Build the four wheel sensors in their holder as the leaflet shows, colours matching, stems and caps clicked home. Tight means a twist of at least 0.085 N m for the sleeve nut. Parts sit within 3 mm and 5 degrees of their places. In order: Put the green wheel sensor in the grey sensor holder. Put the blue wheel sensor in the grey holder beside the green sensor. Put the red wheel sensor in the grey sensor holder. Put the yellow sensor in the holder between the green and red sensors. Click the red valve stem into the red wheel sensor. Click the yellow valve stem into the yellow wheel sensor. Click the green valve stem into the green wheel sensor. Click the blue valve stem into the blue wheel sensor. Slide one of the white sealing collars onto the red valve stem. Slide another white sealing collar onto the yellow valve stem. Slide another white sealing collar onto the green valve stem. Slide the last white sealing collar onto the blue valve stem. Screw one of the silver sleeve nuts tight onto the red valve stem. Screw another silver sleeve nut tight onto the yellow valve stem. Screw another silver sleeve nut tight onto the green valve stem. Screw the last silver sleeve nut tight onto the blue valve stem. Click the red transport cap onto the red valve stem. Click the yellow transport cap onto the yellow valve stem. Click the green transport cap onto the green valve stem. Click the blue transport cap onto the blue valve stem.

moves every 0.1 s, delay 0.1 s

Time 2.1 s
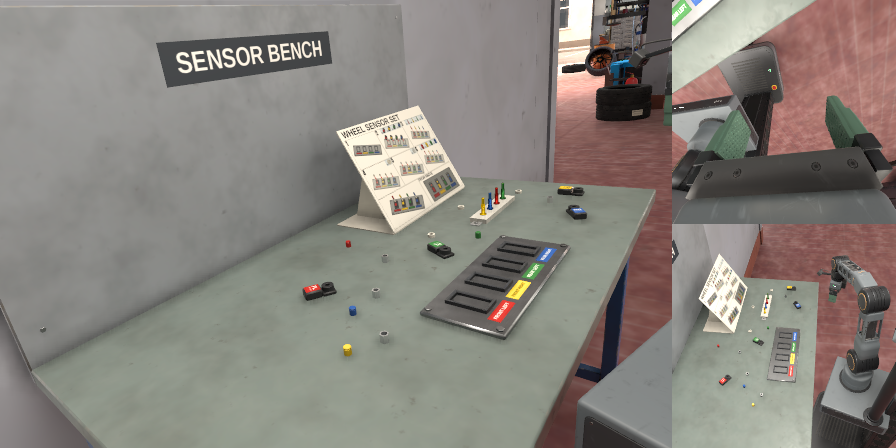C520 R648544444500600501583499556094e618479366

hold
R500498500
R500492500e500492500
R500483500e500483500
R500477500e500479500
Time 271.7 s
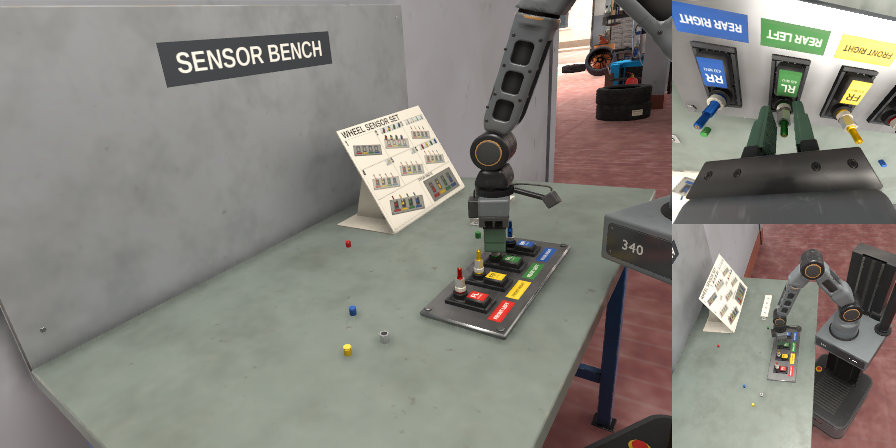C520 R567598454500600500464500407023e597471435

hold
hold
R500500500500478500500
R500500500500455500500
R500500500500448501500
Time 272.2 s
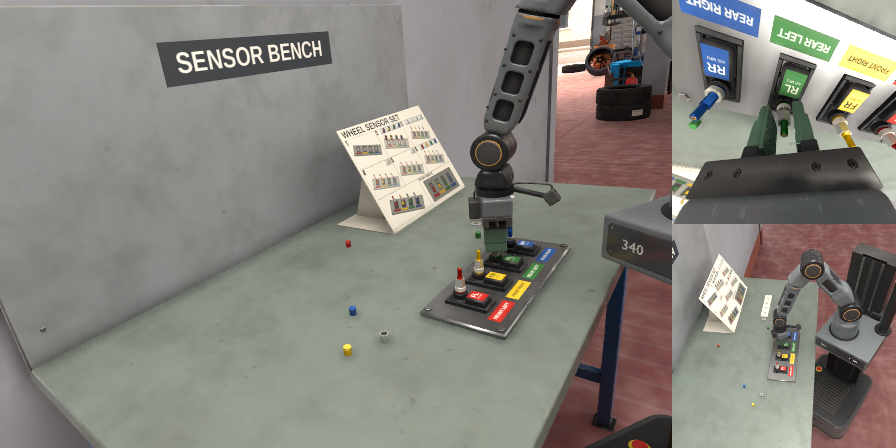C520 R567598454500600500487500401023e597471435

R500500500499448501500
R500500500500448500500
R500500500500447500500
R500500500500448500500
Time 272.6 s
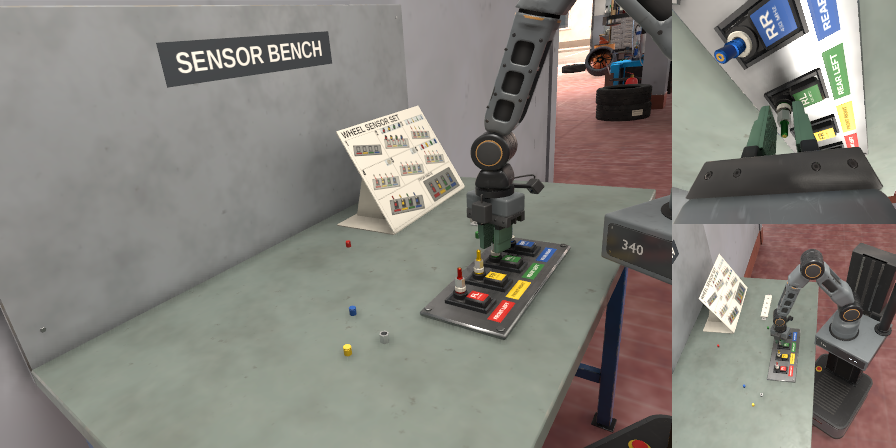C520 R567598454499600500563501422023e597471435

R500500500500448500500
R500500500499447500500
R500500500499448500500
R500500500500448500500
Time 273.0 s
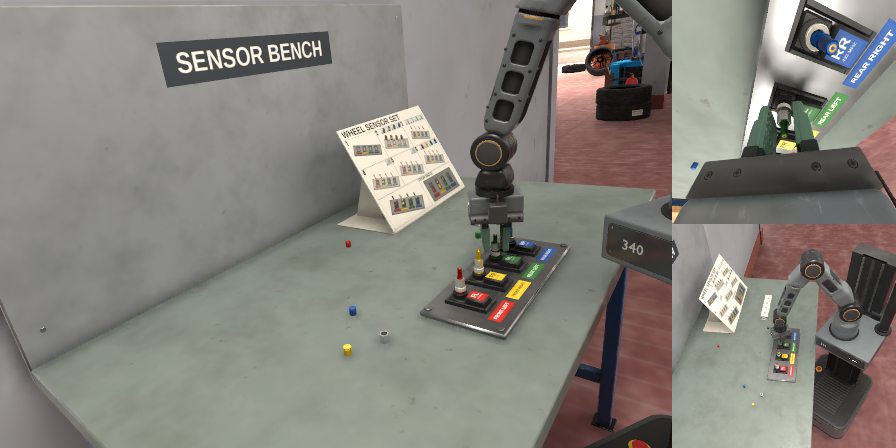C520 R567598454500600500600500492023e597471435

R500500500500447500500
R500500500500448500500
R500500500500448500500
R500500500500448500500
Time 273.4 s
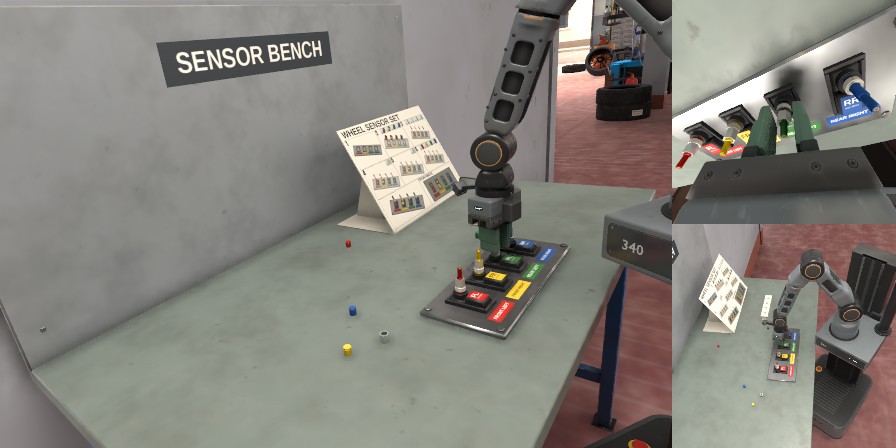C520 R567598454500600500575500566023e597471435

R500500500499448500500
R500500500499447500500
R500500500500448501500
R500500500500448501500
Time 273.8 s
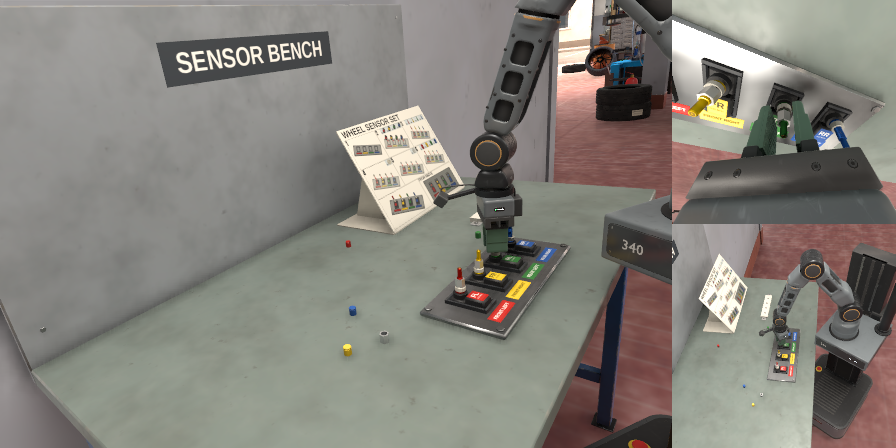C520 R567598454500600500504500600023e597471435

R500500500500447500500
R500500500500448500500
R500500500500448500500
R500500500500448500500
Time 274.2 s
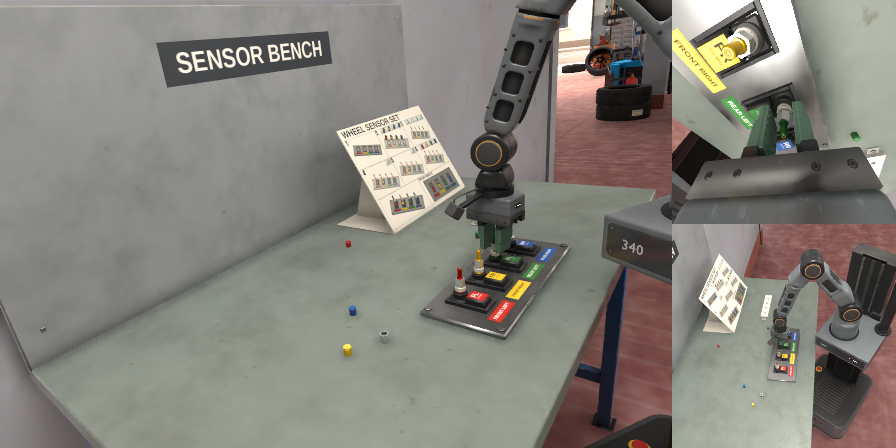C520 R567598454499600500431500572023e597471435

R500500500500448500500
R500500500500448500500
R500500500500451500500
R500500500500470500500
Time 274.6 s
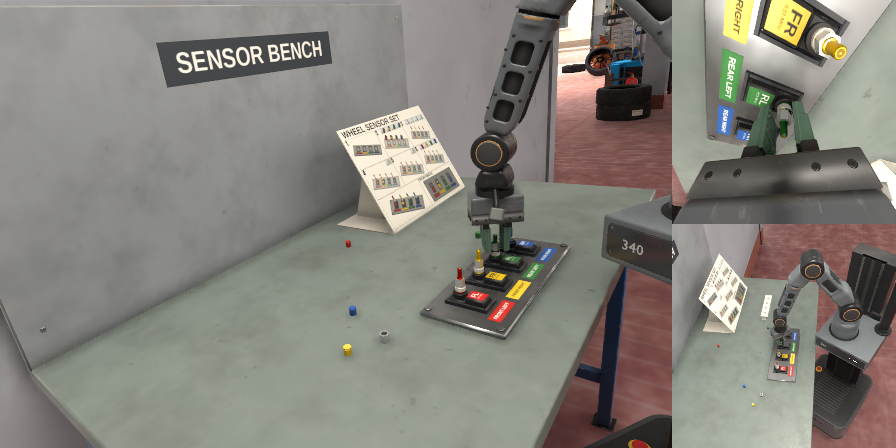C520 R567598454500600500400500501023e597471435

R500500500500490500500
hold
R500499500500500500477
hold
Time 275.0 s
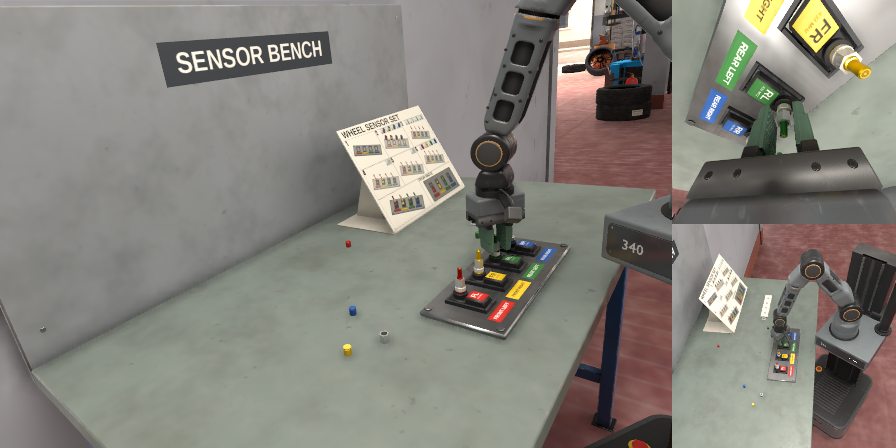C520 R567598454500600500401500483023e597471435

R500500500
hold
hold
hold
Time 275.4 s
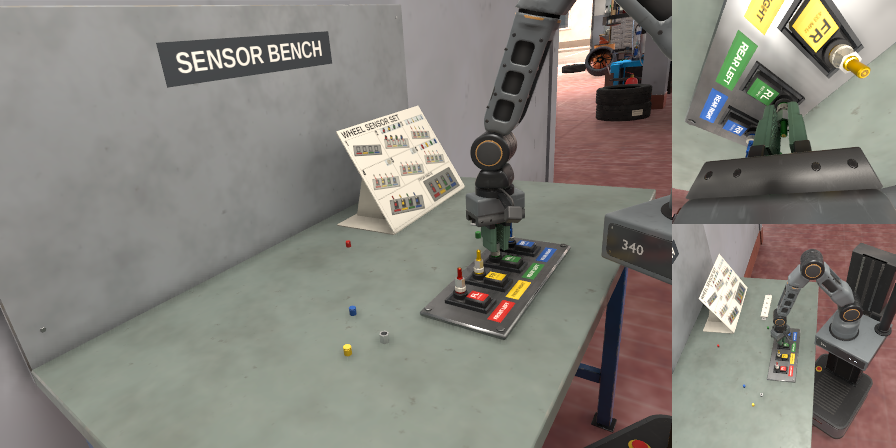C520 R567598454500600500401500483013e597471435

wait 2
R500500500500523500500
R500500500500545500500
R500500500500552500500
R500500500500550500500
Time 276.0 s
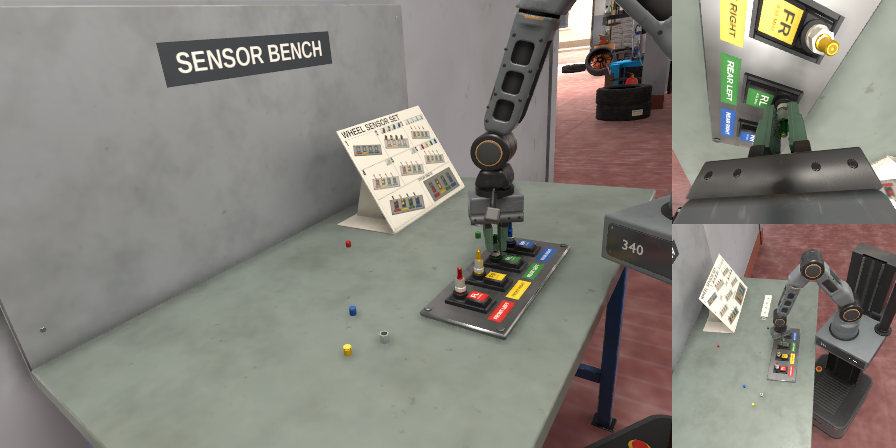C520 R567598454500600500401500517013e597471435

R500500500500537500500
R500500500500524500500
R500500500500519500500
R500500500500517500500
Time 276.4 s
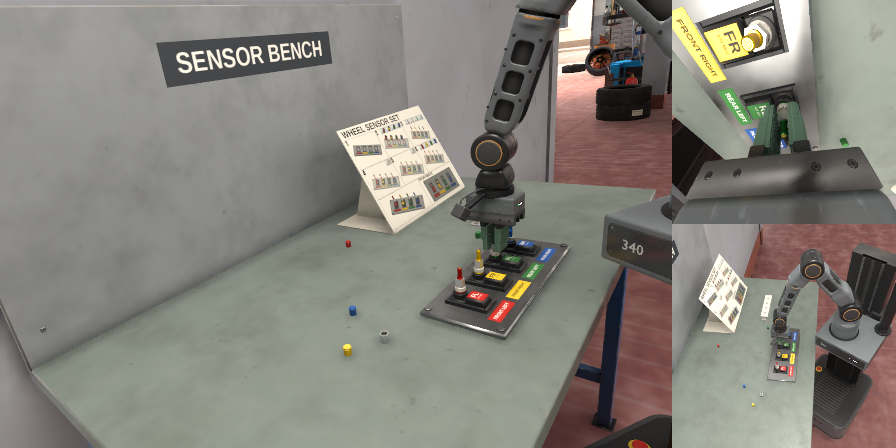C520 R567598454499600500427500569013e597471435

R500500500500517500500
R500500500500519500500
R500500500500532500500
R500500500500545499500
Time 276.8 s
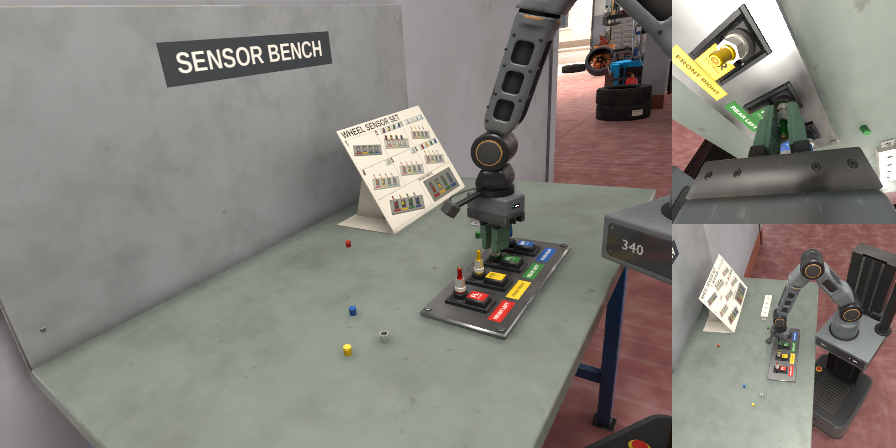C520 R567598454499600500455500589013e597471435

R500500500500551499500
R499501500501552500500
R499501500501552500500
R500501500500552500500
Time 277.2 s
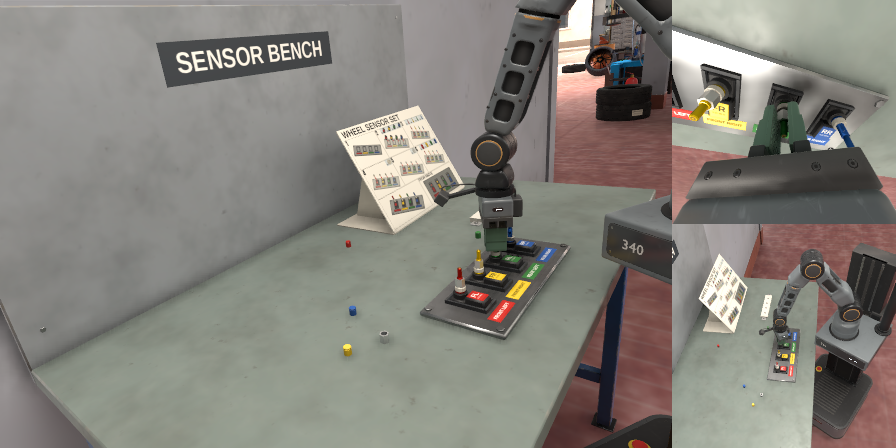C520 R567598454500600501531500595013e597471435

R500501500500552500500
R500501500500552500500
R500501500500553500500
R500501500500553500500
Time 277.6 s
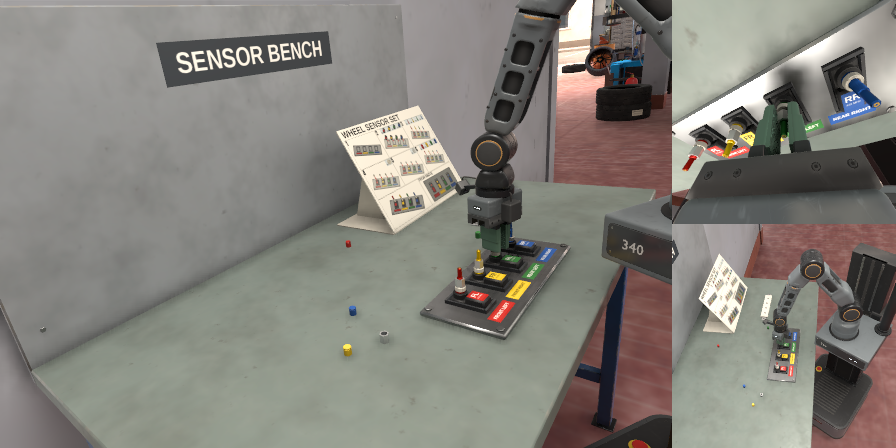C520 R567598454500600500590500544013e597471435

R500501500500552500500
R500501500500550500500
R500501500500538500500
R500501500500524499500
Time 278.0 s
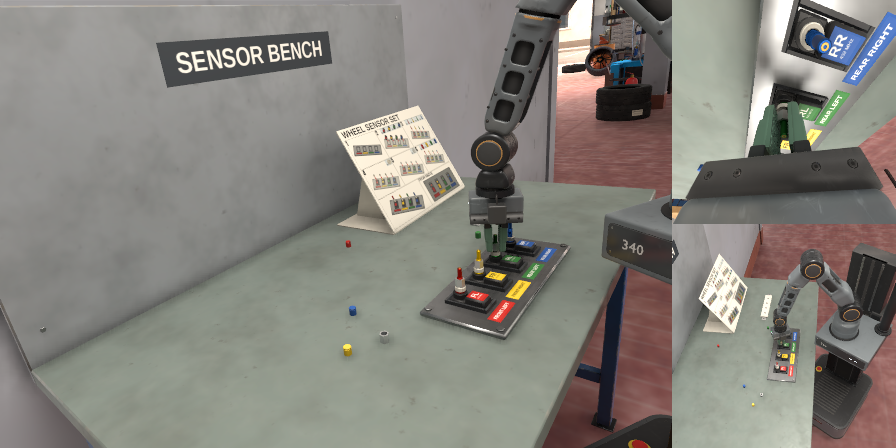C520 R567598454499600500595501470013e597471435

R500501500500518499500
R500501500500517500500
R500501500500517500500
R500501500500520500500
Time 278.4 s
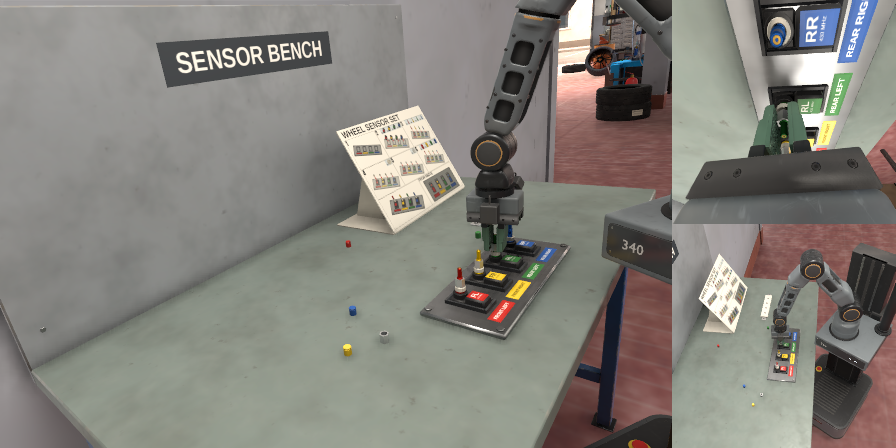C520 R567598454500600500583500444013e597471435

R500501500500532500500
R500501500500545500500
R500501500500551500500
R500501500500552500500
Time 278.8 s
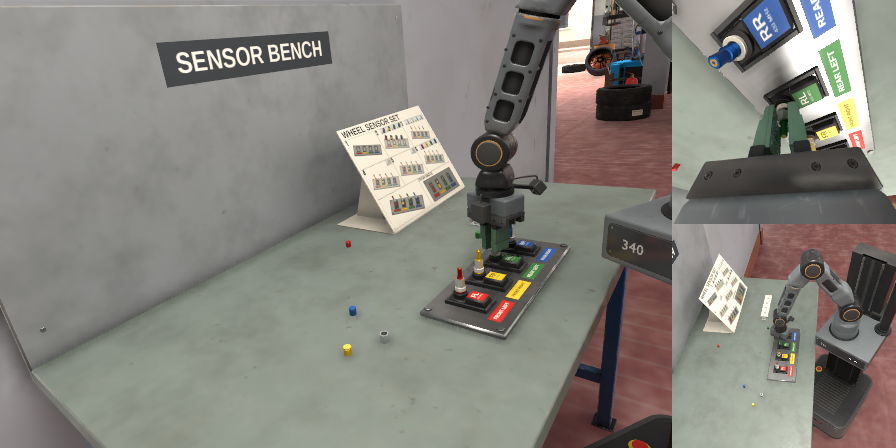C520 R567598454499600500540500408013e597471435

R500501500500552500500
R500501500500549500510
R500501500500530500500
R499501500500510500500
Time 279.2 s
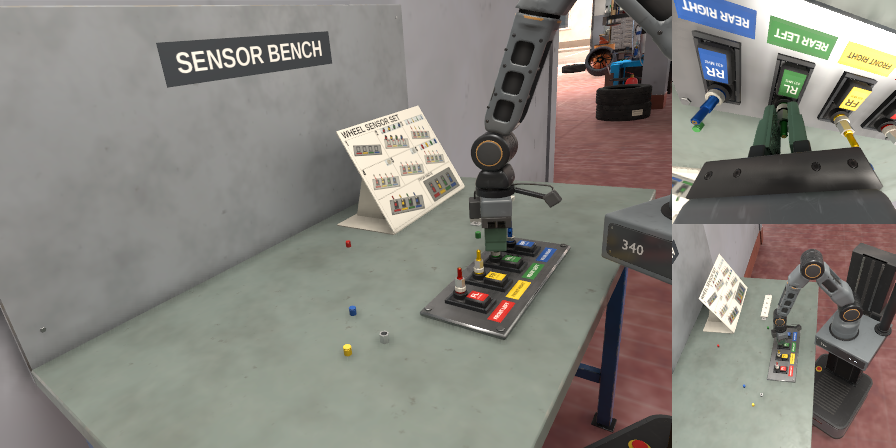C520 R567598454499600500473500404013e597471435

hold
R500500500
hold
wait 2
R500500500500478500500
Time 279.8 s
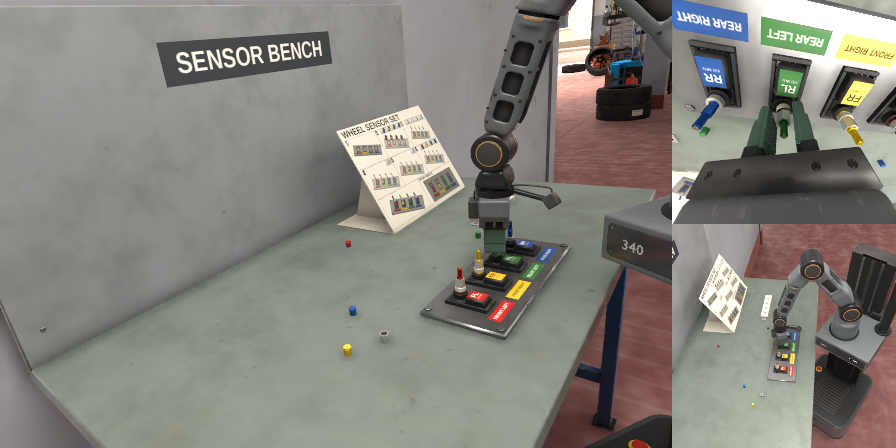C520 R567598454499600500465500406023e597471435

R500500500500455500500
R500500500500448500500
R500500500500448500500
R500500500500448500500
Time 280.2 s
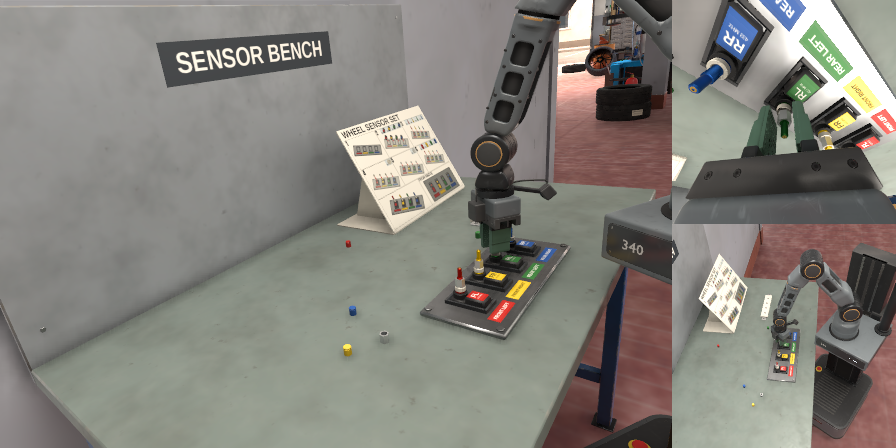C520 R567598454499600500528501404023e597471435

R500500500500448500500
R500500500499448500500
R500500500499447500500
R500500500500447500500
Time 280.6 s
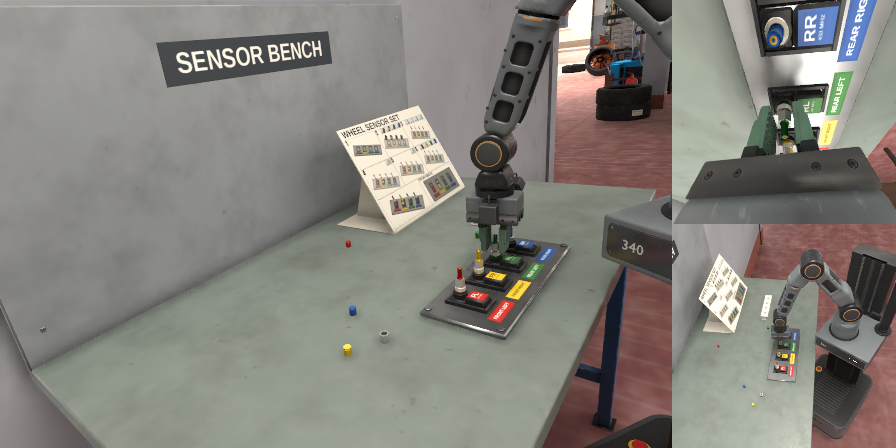C520 R567598454500600500588500453023e597471435

R500500500500448500500
R500500500500448500500
R500500500500448500500
R500500500499448500500
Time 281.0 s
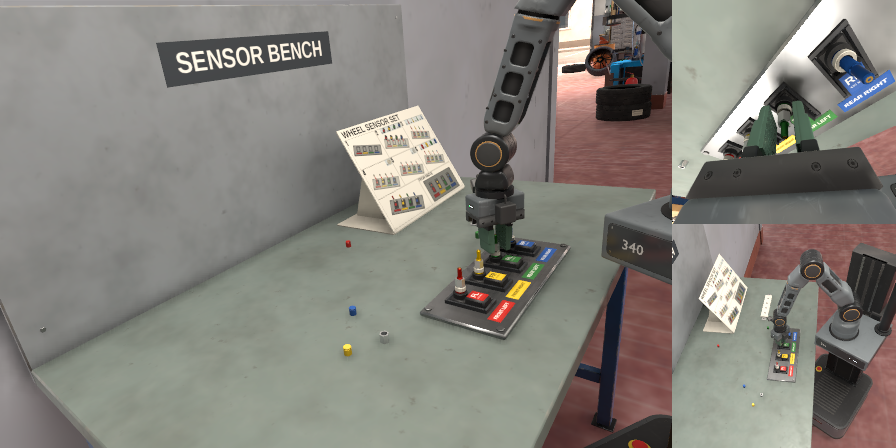C520 R567598454500600500595500532023e597471435

R500500500499448500500
R500500500500448501500
R500500500500447501500
R500500500500447500500
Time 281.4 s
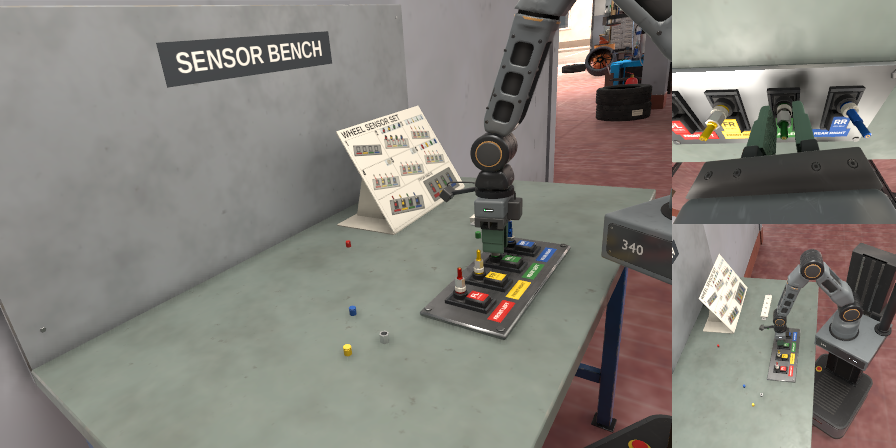C520 R567598454499600500543500590023e597471435

R500500500500448500500
R500500500500448500500
R500500500500448500500
R500500500500448500500
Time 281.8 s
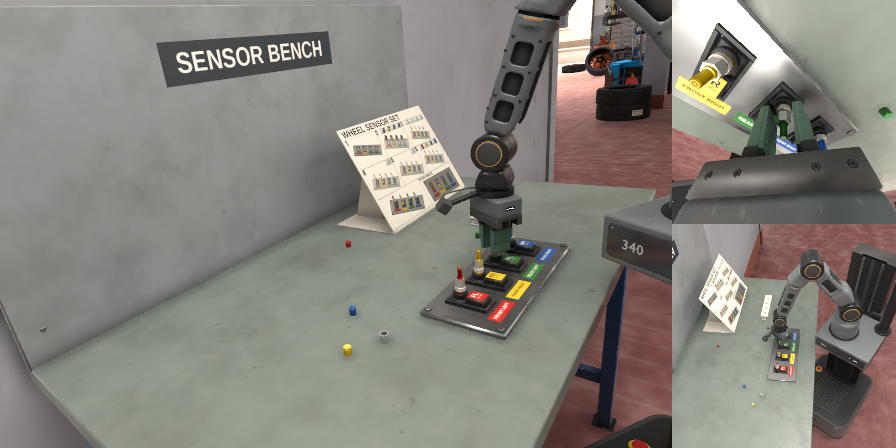C520 R567598454500600500465500594023e597471435

R500500500500448500500
R500499500500448500500
R500499500500448500500
R500500500500447500500
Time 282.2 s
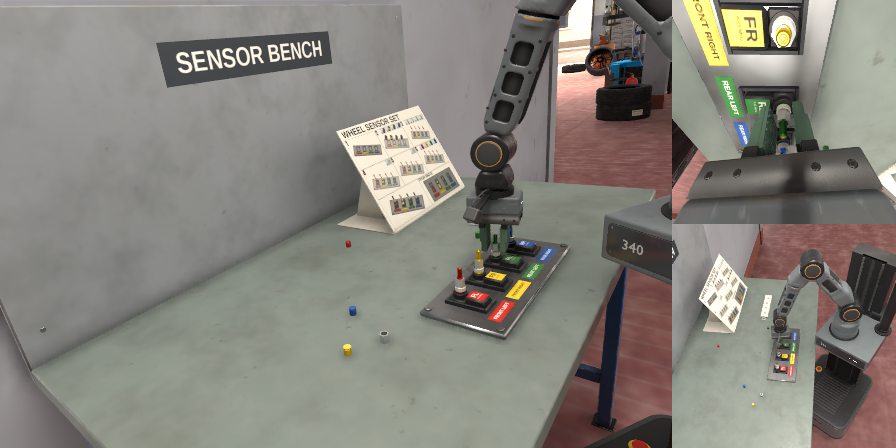C520 R567598454500600500408500540023e597471435

R500500500499451500500
R500500500499470500500
hold
hold
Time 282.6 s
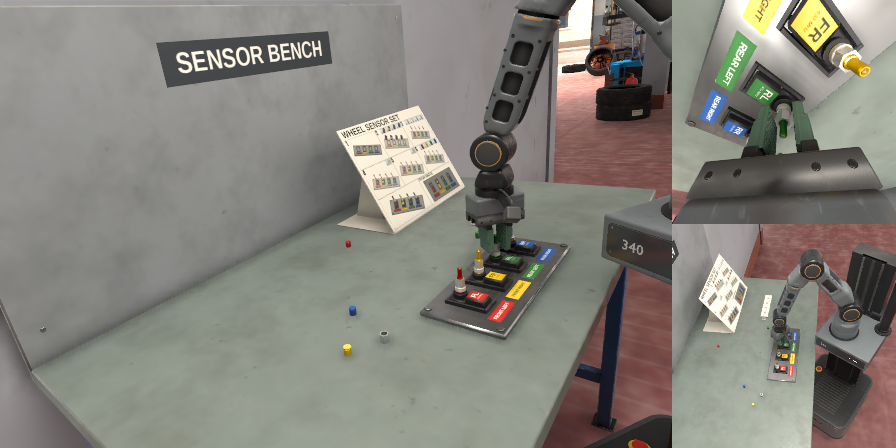C520 R567598454500600500401500484023e597471435

R500500500500500500477
hold
hold
hold
hold
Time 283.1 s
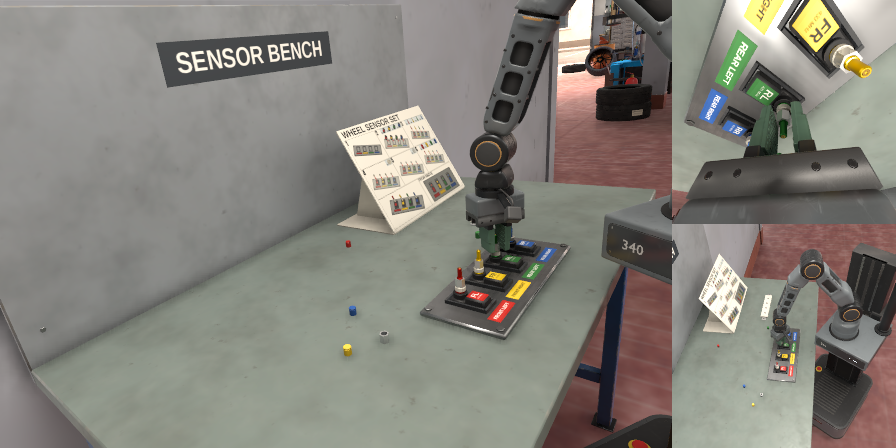C520 R567598454500600500401500483015e597471435

hold
hold
hold
R500500500501523500500
R500500500501545500500
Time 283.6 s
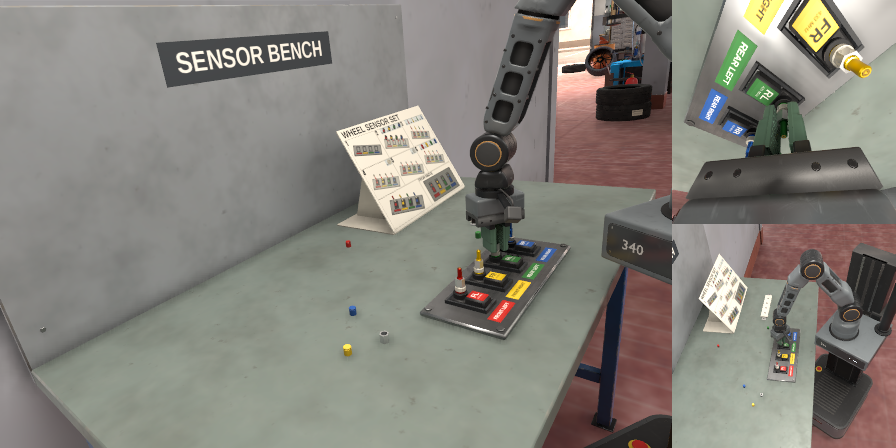C520 R567598454500600500401500488013e597471435

R500500500500551500500
R500500500500552500500
R500500500500553500500
R500500500500550500500
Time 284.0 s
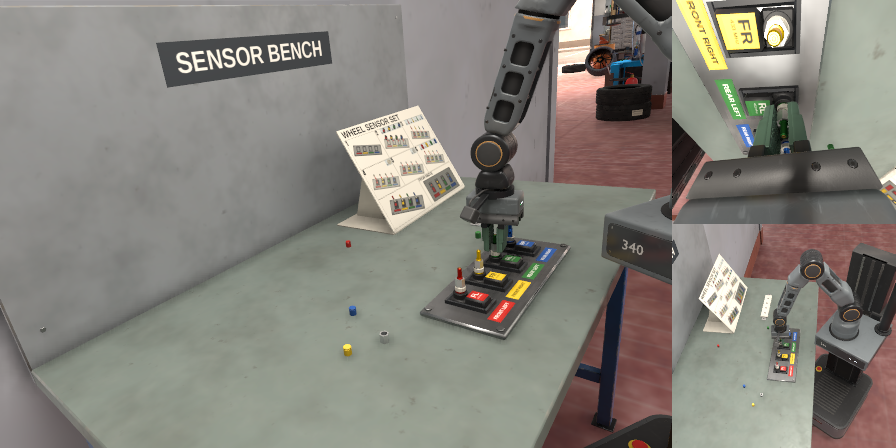C520 R567598454499600500422499562013e597471435

R500500500500538500500
R499500500500525500500
R499500500500518500500
R500500500500517500500
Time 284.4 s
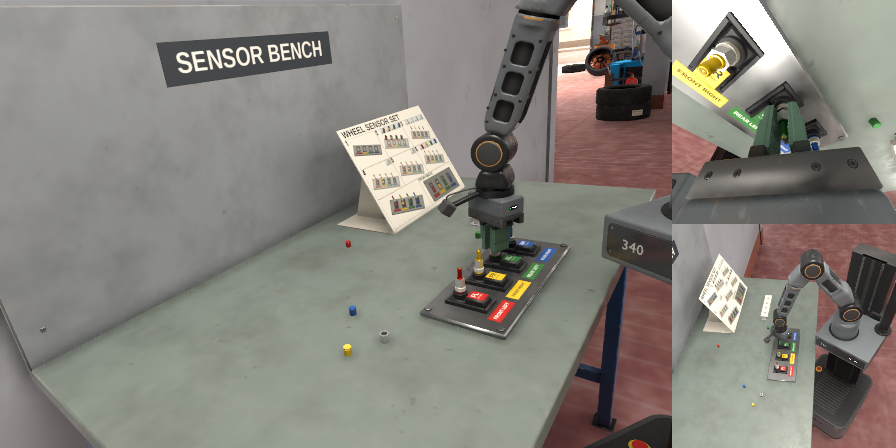C520 R567598454499600500464500593013e597471435

R500500500500517500500
R500500500500520500500
R500500500500532500500
R500500500500545500500
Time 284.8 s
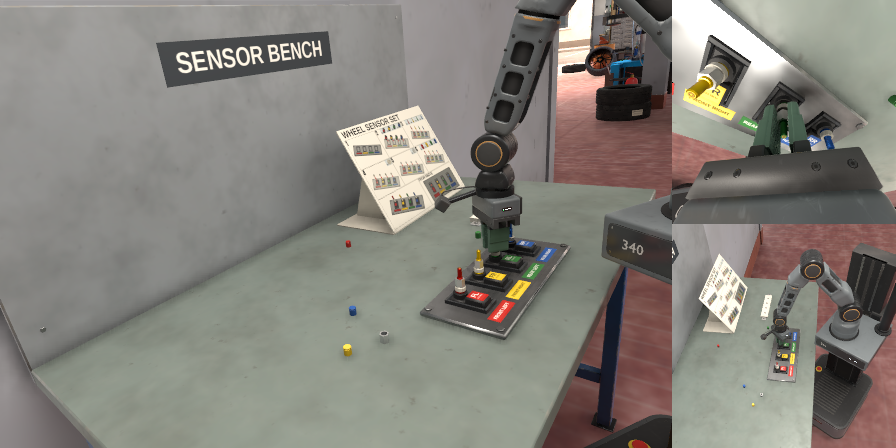C520 R567598454499600500494500600013e597471435

R500500500500551499500
R500500500500550499500
R499501500500538500500
R499501500500524500500
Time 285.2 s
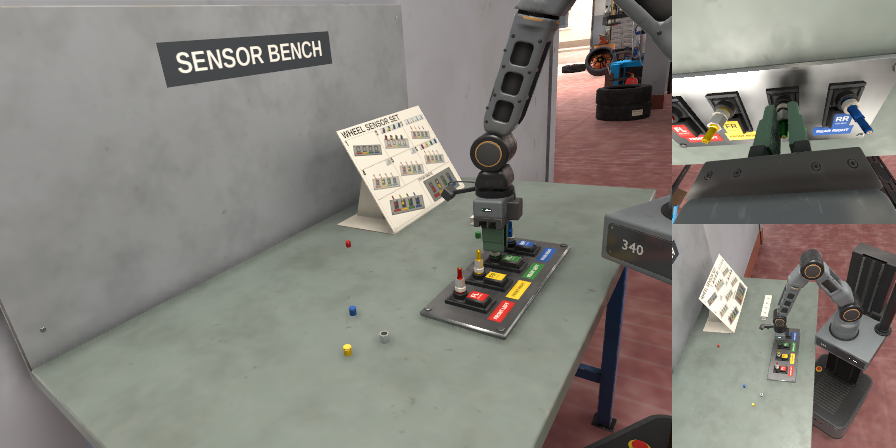C520 R567598454500600500563500578013e597471435

R500500500500518500500
R500500500500517500500
R500501500500518500500
R500501500500520500500
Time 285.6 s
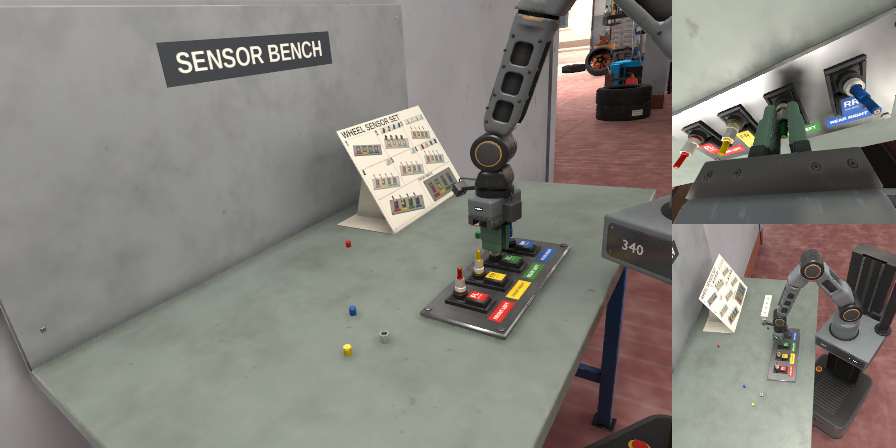C520 R567598454500600500583500556013e597471435

R499500500501532500500
R499500500501545500500
R500501500500551500500
R500501500500553500500
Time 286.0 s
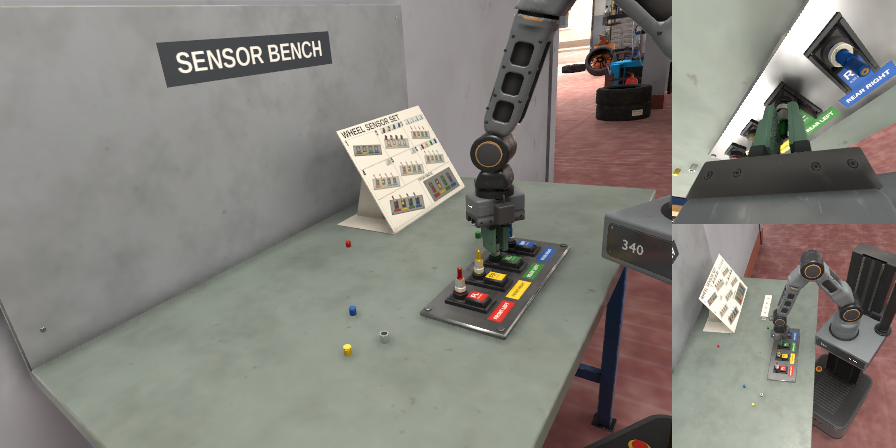C520 R567598454500600500599500514013e597471435

R500500500500553500500
R500501500500552500500
R500501500500552500500
R500501500501552500500
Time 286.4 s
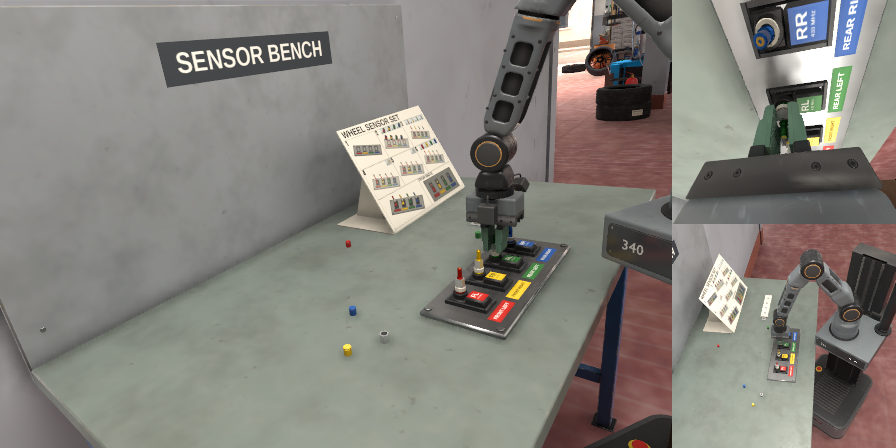C520 R567598454500600500572500431013e597471435

R500501500501553500500
R500501500500553500500
R500501500500552500500
R500501500500548500510
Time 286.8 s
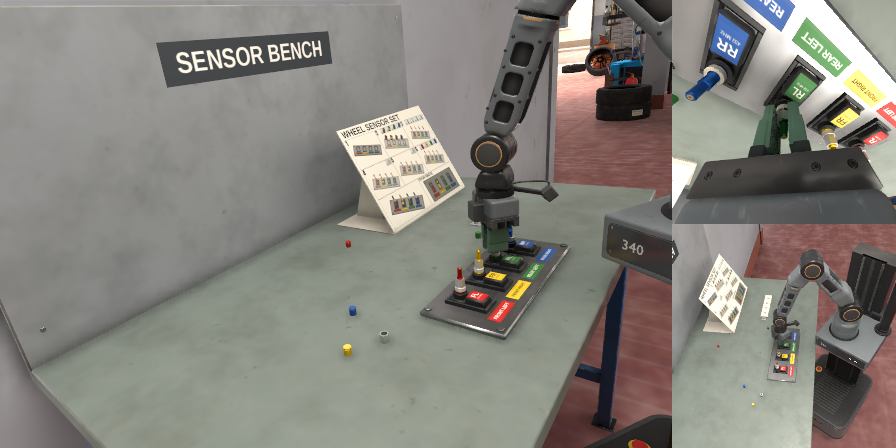C520 R567598454500600500499500400013e597471435

R500501500500530500500
R500500500500511500500
hold
hold
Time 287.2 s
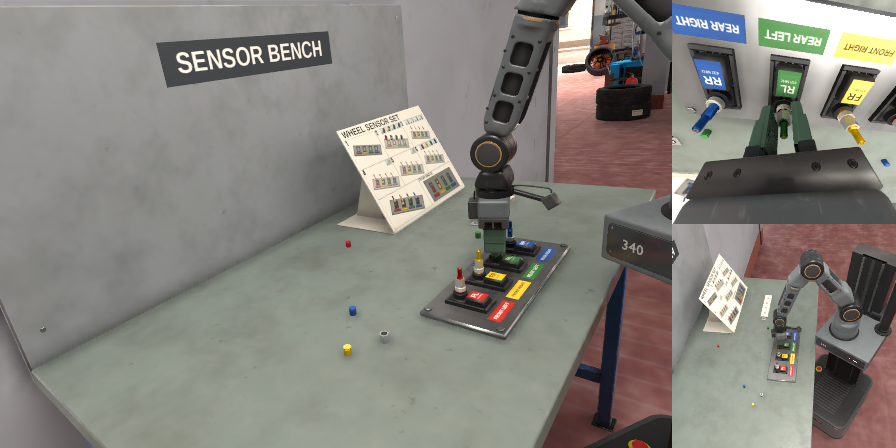C520 R567598454500600500462500407023e597471435

hold
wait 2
R500500500500477500500
R500500500500455500500
R500500500500448500500
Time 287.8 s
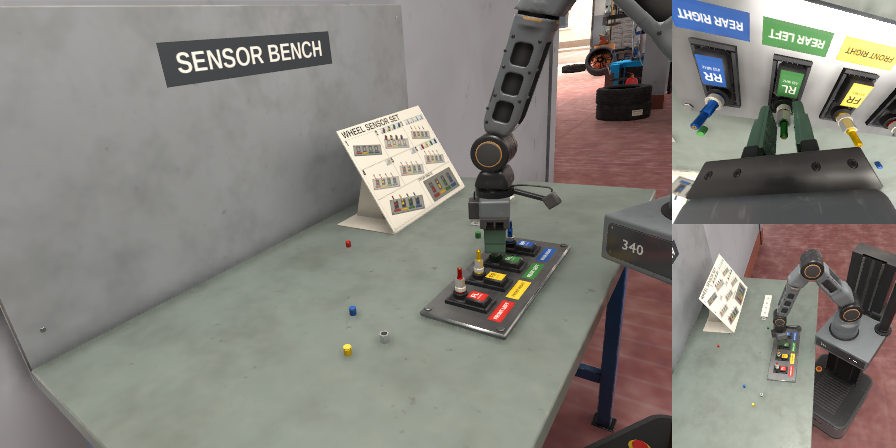C520 R567598454500600500476500403023e597471435

R500500500500448500500
R500500500500448500500
R500500500499447500500
R500500500499448500500
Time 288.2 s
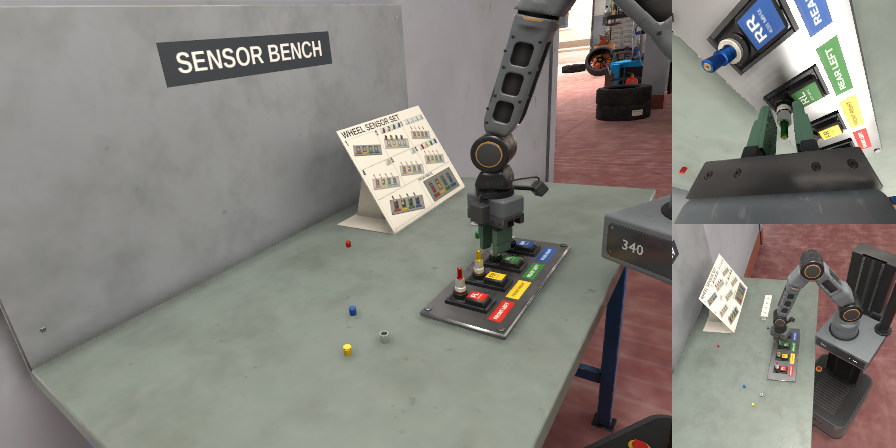C520 R567598454500600500544501410023e597471435

R500500500500448500500
R500500500500447501500
R500500500499448500500
R500500500500448500500
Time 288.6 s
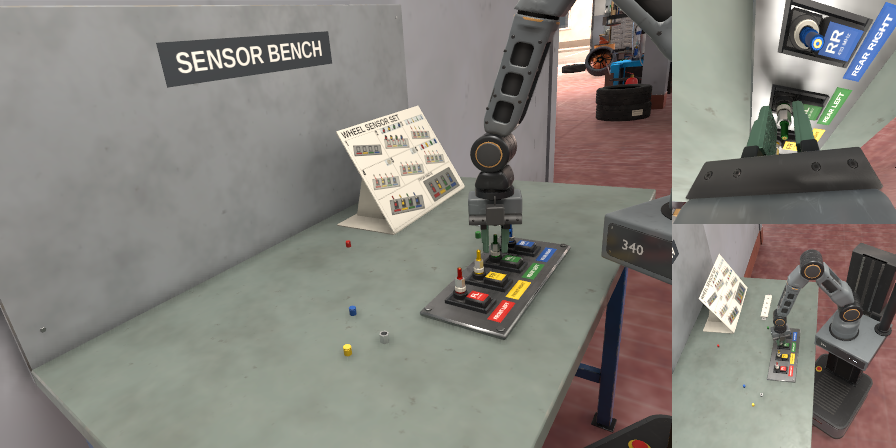C520 R567598454499600500598501480023e597471435

R500500500500448500500
R500500500500448500500
R500500500500447500500
R500500500499447500500
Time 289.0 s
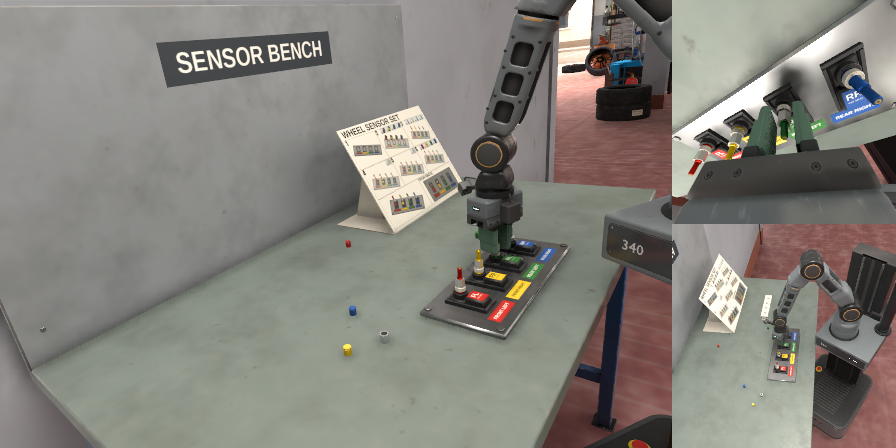C520 R567598454500600500583500556023e597471435

R500500500499448500500
R500500500500448500500
R500500500500448500500
R500500500500448500500
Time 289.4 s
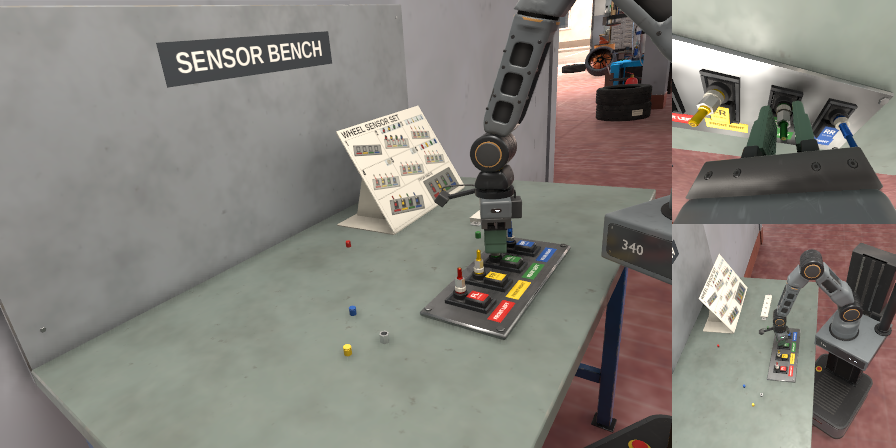C520 R567598454500600500516500599023e597471435

R500500500500448501500
R500500500499447501500
R500500500500447500500
R500500500500448500500
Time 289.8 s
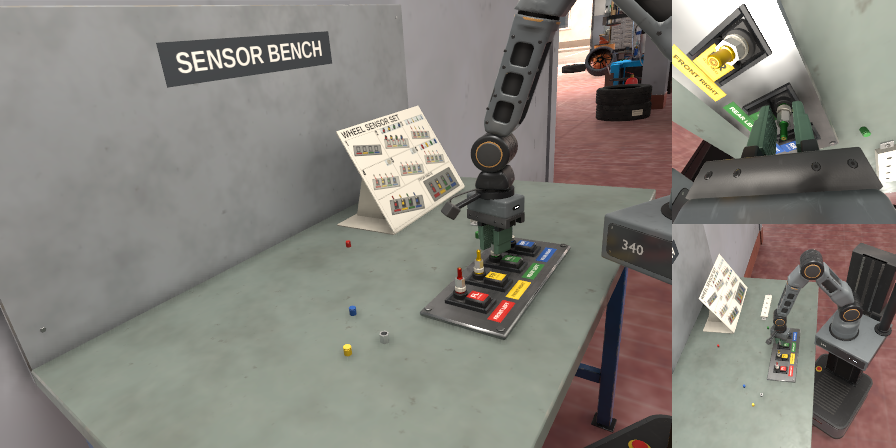C520 R567598454499600500440500580023e597471435

R500500500500448500500
R500500500500448500500
R500500500500451500500
R500500500500470500500
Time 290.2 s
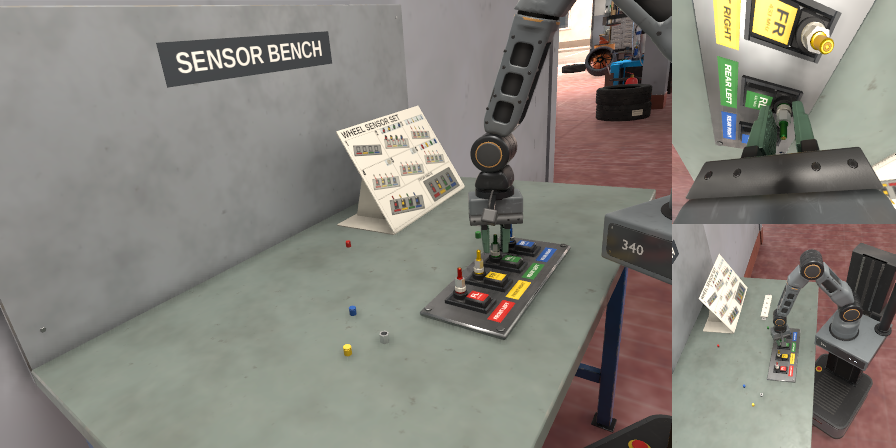C520 R567598454500600500402500522023e597471435

R500500500500490500500
hold
R500500500500501500477
hold
